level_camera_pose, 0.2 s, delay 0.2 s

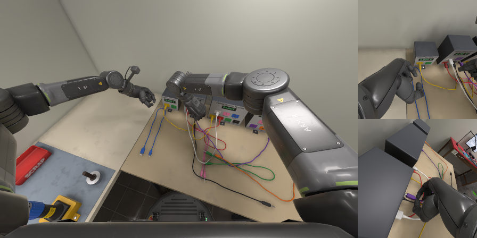R 89 519 422, -3 100 8, 91 6 -41, 0, tips 17 37 106, 19 52 108, 7 43 69, -10 41 61, -21 40 55. L -127 472 458, 57 74 -35, -13 -34 -93, 9, tips 18 -30 107, 18 -64 108, 7 -44 75, -10 -40 66, -21 -39 59. Base. Head 0 50. Camera 1384, 0 79 61, 100 0 0
R522630355497600508591506459000t500500500i500500500m500500500r500500500l500500500 L468618365557574465487466407009t500500500i500500500m500500500r500500500l500500500 B500500500 E500500

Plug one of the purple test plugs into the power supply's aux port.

R522630356498600508590506458000t501510495i502491494m500501498r500501498l500501499 Li500500501l501499499
